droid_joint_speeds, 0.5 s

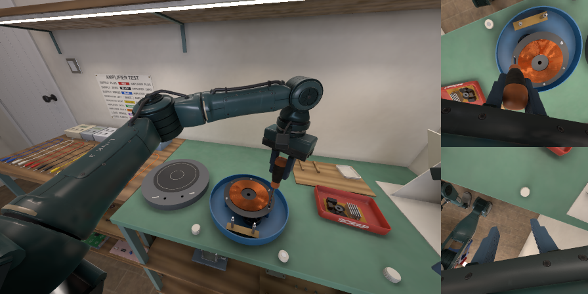R joints 94 72 -79 120 -81 103 10, 367 -310 175, -1 -1 -100, 64 -77 0, 54. L joints 102 10 -86 79 101 -99 -136, 469 -9 212, 0 1 -100, 44 90 1, 29. Torso joints 329. Base. Camera 113 32 481, 80 30 -51, 35 -94 0

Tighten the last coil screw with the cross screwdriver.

[0.00, 0.00, 0.00, 0.00, 0.00, 0.00, 0.00, 0.51, 0.10, 0.00, -0.08, -0.01, 0.11, 0.04, 1.04, 1.00, -0.001, 0.000, 0.000, 0.000]
